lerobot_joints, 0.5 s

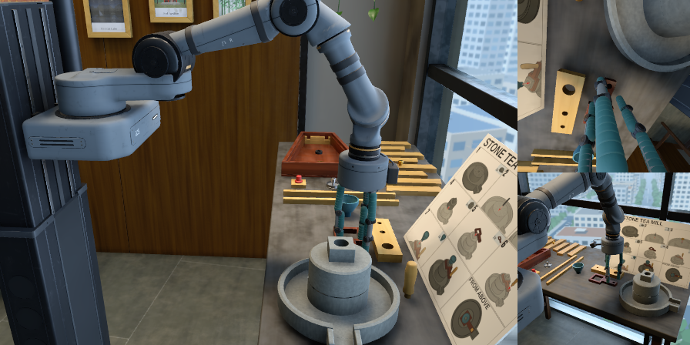R joints -10 17 64 86 -9 36 14, 630 -27 38, -1 0 -100, -51 -86 0, 53. Torso joints 823. Base. Camera 480 -914 545, -7 93 -37, 100 7 0
{"j1.pos": -9.7, "j2.pos": 17.0, "j3.pos": 63.6, "j4.pos": 86.0, "j5.pos": -9.2, "j6.pos": 35.9, "j7.pos": 14.0, "grip.pos": 41, "t1.pos": 822.6, "forward.pos": 0.0, "left.pos": 0.0, "turn_left.pos": 0.0}

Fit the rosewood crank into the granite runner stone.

{"j1.pos": -9.6, "j2.pos": 16.9, "j3.pos": 67.1, "j4.pos": 84.2, "j5.pos": -8.6, "j6.pos": 33.7, "j7.pos": 14.6, "grip.pos": 41, "t1.pos": 822.7, "forward.pos": 0.0, "left.pos": 0.0, "turn_left.pos": 0.0}
